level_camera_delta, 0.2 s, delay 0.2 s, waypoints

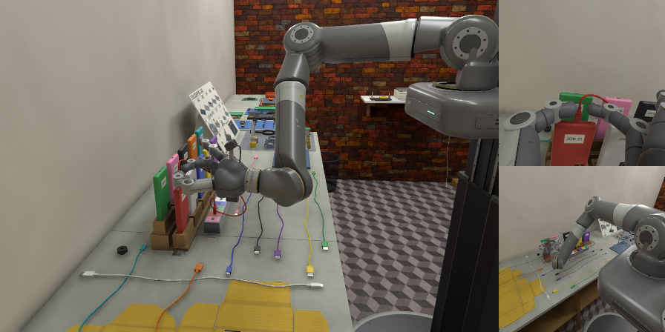R -178 343 901, -97 -5 24, 25 -12 96, 15, tips 0 -20 158, 30 125 157, 0 18 160, -30 125 156. Base. Camera 1338, 0 34 94, 100 1 0

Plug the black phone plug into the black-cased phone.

R509496497499500499498t500500500i500500500m500499500r500500500 B500500500
